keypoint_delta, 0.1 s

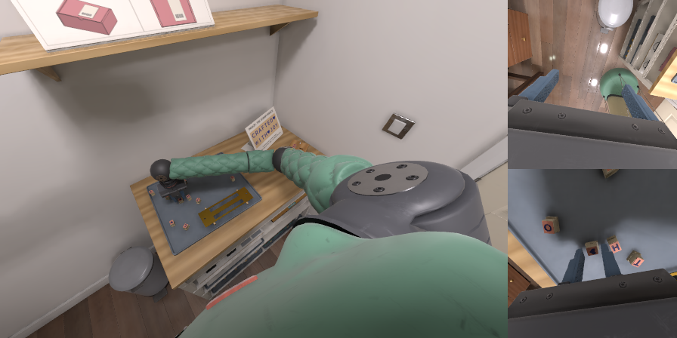R -357 742 445, 0 100 0, 88 0 47, 30. L -680 500 -29, 0 100 0, 78 0 62, 110. Base. Head -38 49. Camera 784, 1 76 65, 100 -1 0

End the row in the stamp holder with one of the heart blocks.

R500511499 L500500500499500500499500500 B500500500 E501500
